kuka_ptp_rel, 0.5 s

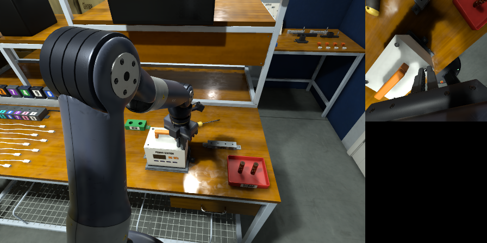R joints 15 30 94 0 57 -167, 458 -108 150, -2 0 -100, -48 -88 1, 8. Torso joints 575. Base. Camera -9 -187 710, 72 11 -68, 13 -99 -3

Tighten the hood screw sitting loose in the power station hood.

PTP_REL {A1 0.25, A2 -0.17, A3 0.27, A4 0.42, A5 -0.44, A6 55.56}
GRIP(0.0)
